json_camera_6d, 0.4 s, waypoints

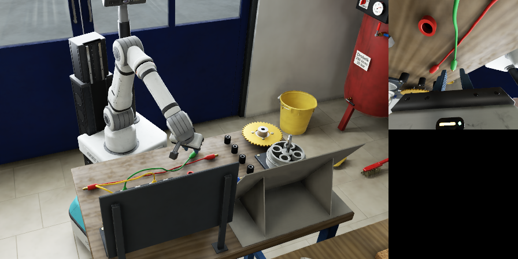R -10 73 1555, 17 41 90, -93 -24 29, 31. Base. Camera 1030, 3 -81 -59
{"arm": {"position": [-0.010, 0.073, 1.555], "rotation": [-0.331, 0.880, -0.340, -0.928, -0.237, 0.288], "gripper": 0.031}, "base": [0.000, 0.000, 0.000]}

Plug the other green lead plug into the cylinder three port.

{"arm": {"position": [-0.006, 0.082, 1.588], "rotation": [-0.416, 0.900, -0.131, -0.845, -0.329, 0.422], "gripper": 0.031}, "base": [0.001, 0.000, 0.000]}
